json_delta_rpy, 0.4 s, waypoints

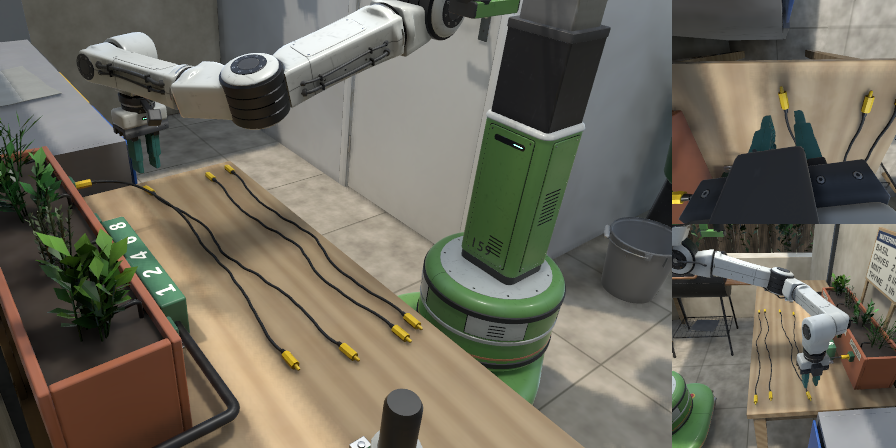R 772 -318 75, 0 0 -100, -99 -17 0, 27. Base. Camera 1109 761 613, -52 -67 -53, -80 59 5

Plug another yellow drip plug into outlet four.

{"arm": {"position": {"x": -0.8, "y": -0.3, "z": -62.9}, "rotation": {"roll": 0.0, "pitch": 0.1, "yaw": 0.5}}}
